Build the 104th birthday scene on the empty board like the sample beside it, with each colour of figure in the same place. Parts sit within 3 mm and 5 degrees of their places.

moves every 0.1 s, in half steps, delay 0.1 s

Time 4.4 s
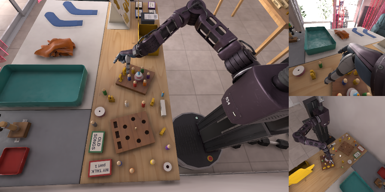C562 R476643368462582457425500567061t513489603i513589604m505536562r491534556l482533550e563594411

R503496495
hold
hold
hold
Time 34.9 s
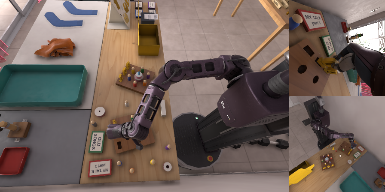C562 R472670290488590542404500472001t513530604i513549605m506538553r491535547l482535543e533612335

hold
hold
R503500500500500503500
R504504499499502506500
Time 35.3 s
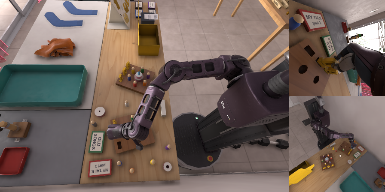C562 R472670290487590542404499472001t513530604i513549605m506538553r491535547l482535543e533612335

R504508499498502507500
R503510498
R502508499
R502508499
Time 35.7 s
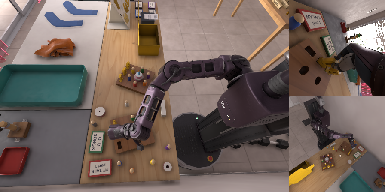C562 R472672290485590541404496473001t513530604i513549605m506538553r491535547l482535543e533613335

R502508499
R502510499
R502510499
R503510500
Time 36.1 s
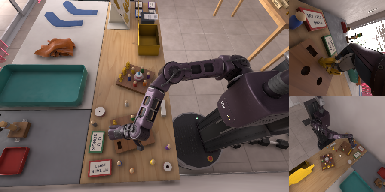C562 R472674289485590541404496473001t513530604i513549605m506538553r491535547l482535543e532614335

R503508500
R502506499
R502502499
hold
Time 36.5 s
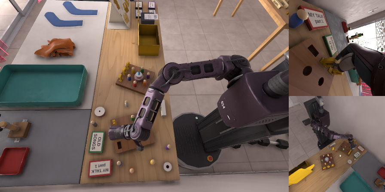C562 R472676290485590541404496473001t513530604i513549605m506538553r491535547l482535543e532615335

hold
Rt503513496r500501500
R502500499t501506498i501494498
R502502499t500499500i500501500r500499500
Rt500498500i500502500r500499500
Rt500496500i500504500
R502498499t500494500i499506500m500499502r500500502l500500501
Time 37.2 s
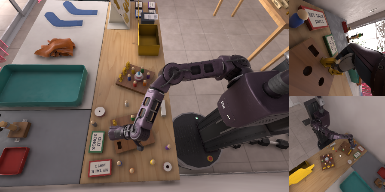C562 R472676289485590541404496473004t513528605i513551605m506538553r492535547l482535543e532615335

R503492498i499504500m500499503r500499503l500499503
R507476489m500499506r500499506l501497504
R510462480497502500500t500495500i500504500m500500504l501499504
R510462467482508496500t500493500i500507500l500500503e503480488
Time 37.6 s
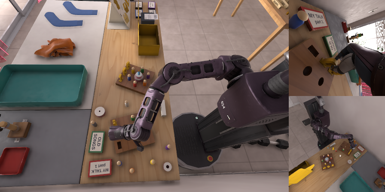C562 R473674288485590541404496473011t512523605i512556605m506537557r492533552l482533546e533613334

R511472459465514491500m500500502r500500502l500500502
R511492459453518489500t500496500r500500502
R509504463449520489500m499500504l500500501
R507512464448520492500l500500501
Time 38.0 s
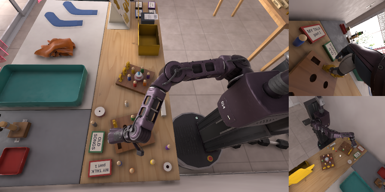C562 R475670280494598519401497484021t512516605i512563605m506537560r492533555l482533549e532614335

R509512463449518494500
R512512463448518495500m500500501e494524525
R512512463448518498500e495524526
R510512464449518499500
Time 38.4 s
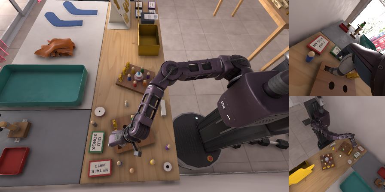C562 R477672271498599483400498498022t512516605i512564605m505537562r492534555l482533550e531618340

R511514466452518500500
R509512473460514501500
R508508478471510502500
R505504486481506502500
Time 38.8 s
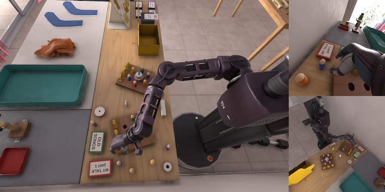C562 R478675264495589455400499510022t512516605i512564605m505536562r492534555l482533550e531625344

R504502492488504501500
R503502495493502501500
hold
hold
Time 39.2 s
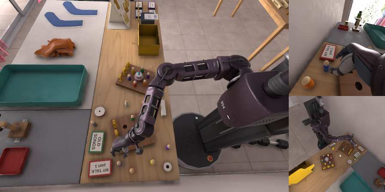C562 R479675263493585448401500512022t512516605i512564605m505536562r492534555l482533550e531627344

hold
R501510489
R500522480
R500534474
R499536476500502500500e508518471
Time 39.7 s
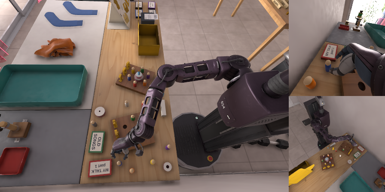C562 R478678260493585447401500512022t512516605i512564605m505536562r492534555l482533550e532630341

R500534477e507516467
R500528480t500505500i500494500
R500520487
R501512492t500505500i500494500
